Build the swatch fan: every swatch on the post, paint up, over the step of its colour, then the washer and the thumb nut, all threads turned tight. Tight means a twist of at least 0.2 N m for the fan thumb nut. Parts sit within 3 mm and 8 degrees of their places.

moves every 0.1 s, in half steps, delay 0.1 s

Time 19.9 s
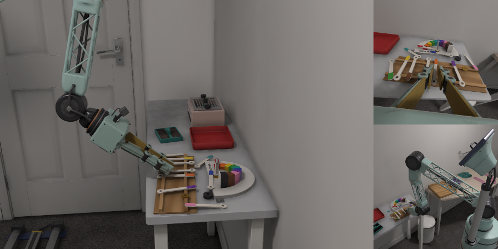C521 R480654550580560500500500400017e430487562

hold
R504510502
R508518501
R509518499
R506510501
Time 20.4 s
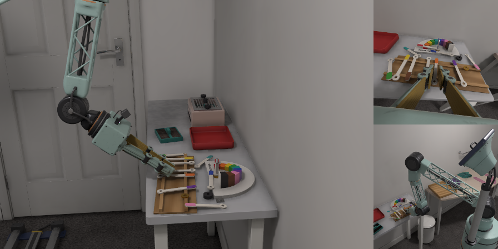C521 R481656551580560500500500400017e431489562

hold
R500504500
R498502499500500500492
hold
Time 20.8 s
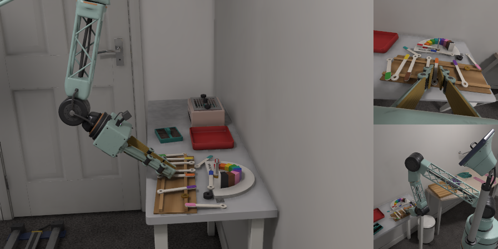C521 R482657551580560500500500400017e432490562

hold
hold
hold
hold
R501500498500500500497
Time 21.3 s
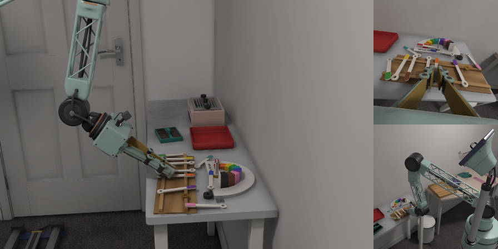C521 R482658551580560500500500400011e432491563

hold
R500500500
hold
hold
R502490501500498500500
